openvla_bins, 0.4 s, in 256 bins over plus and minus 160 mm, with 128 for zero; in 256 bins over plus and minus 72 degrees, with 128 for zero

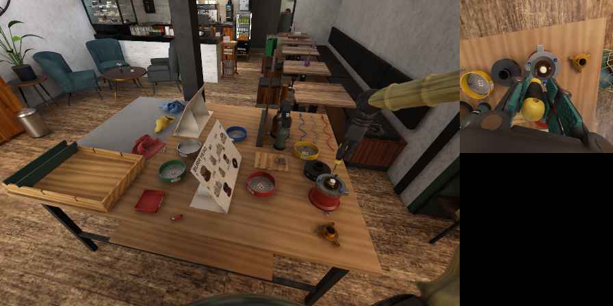R 491 -2 815, 1 76 65, -60 52 -61, 31. Base. Head -16 40. Camera 818, 0 -77 -64

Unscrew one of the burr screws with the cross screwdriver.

129 126 130 128 64 73 1 128 128 128 128 128
